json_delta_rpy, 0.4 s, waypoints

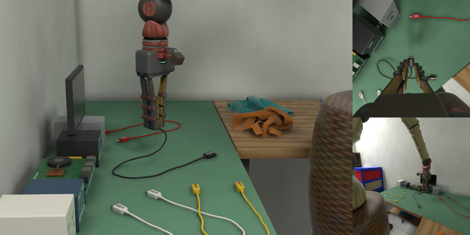R 535 239 99, 0 0 -100, -4 -100 0, 19. Base. Camera -336 1111 432, 65 -71 -26, -74 -68 0

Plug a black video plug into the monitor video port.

{"arm": {"position": {"x": 16.5, "y": 55.9, "z": -10.0}, "rotation": {"roll": 0.4, "pitch": -0.2, "yaw": 40.2}, "grip": 0.00}, "base": {"forward": -0.8, "left": 0.1, "turn_left": 0.0}}
